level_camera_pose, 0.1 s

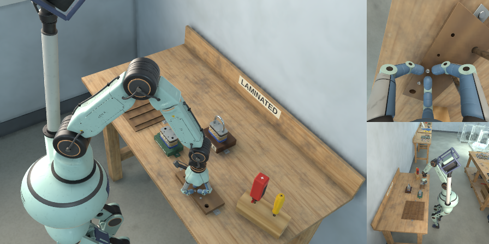R 113 1302 895, 0 100 0, 84 0 55, 18, tips 0 -17 132, 15 9 132, -15 9 132. Base. Camera 1317, 4 71 70, 100 -5 0
R528825474500600500584500555018t500500500i500500500m500500500 B500500500

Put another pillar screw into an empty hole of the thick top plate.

R528826474501600500584500555019i499500500
